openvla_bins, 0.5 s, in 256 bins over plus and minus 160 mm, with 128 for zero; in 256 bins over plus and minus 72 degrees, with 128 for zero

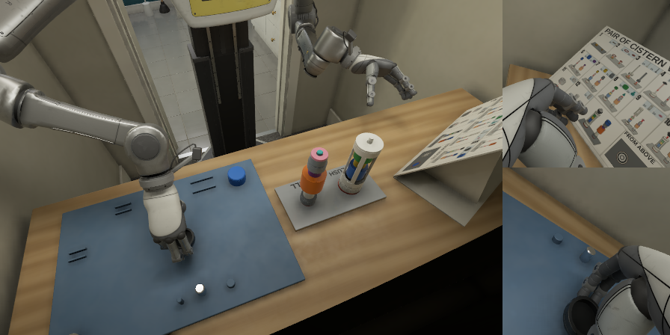R -153 161 593, 3 61 79, 20 77 -60, 43, tips 14 20 134, 26 79 135, 7 80 135, -11 44 69. L 391 -198 727, 25 95 -17, -96 23 -13, 104, tips 9 10 133, 25 -112 135, 6 -113 135, -11 -113 131. Base. Camera 600, -3 -61 -79

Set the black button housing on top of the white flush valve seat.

143 96 102 128 124 122 70 128 128 128 128 128 128 128 128 128 128 128 124 128 128 128 128 128 128 255 128 128 128 128 128 128 128 128 128 128 128 128 128 128 128
